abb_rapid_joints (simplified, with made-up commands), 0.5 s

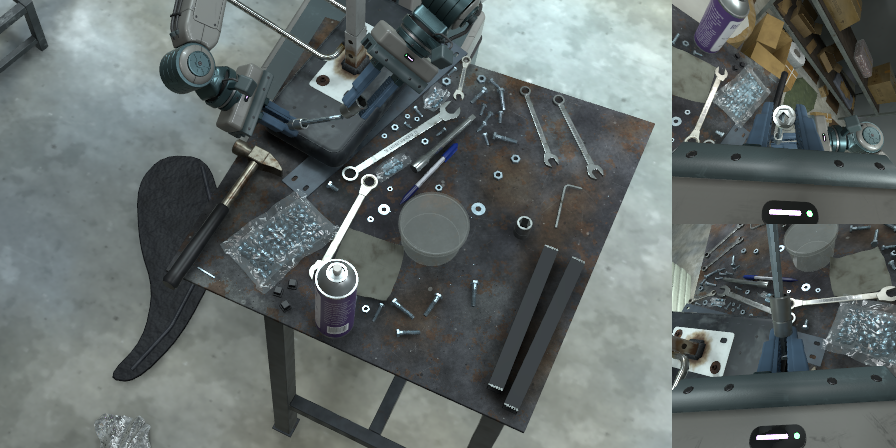R joints 50 -17 25 40 -83 -85, 667 140 145, -24 74 -62, 97 13 -23, 6. L joints 15 16 108 35 -68 -146, 666 257 293, 75 -34 -56, 14 -75 64, 24. Torso joints 917. Camera 1512 605 1671, -42 -19 -89, -44 90 2
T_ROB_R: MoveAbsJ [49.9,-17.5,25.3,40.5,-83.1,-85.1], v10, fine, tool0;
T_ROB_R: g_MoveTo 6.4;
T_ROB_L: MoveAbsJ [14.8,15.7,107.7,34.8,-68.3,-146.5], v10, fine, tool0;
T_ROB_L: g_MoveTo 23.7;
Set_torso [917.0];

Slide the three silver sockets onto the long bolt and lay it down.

T_ROB_R: MoveAbsJ [49.8,-17.5,25.3,40.6,-83.1,-85.1], v10, fine, tool0;
T_ROB_R: g_MoveTo 0.0;
T_ROB_L: MoveAbsJ [15.5,14.2,105.6,33.9,-67.4,-147.8], v30, fine, tool0;
T_ROB_L: g_MoveTo 0.5;
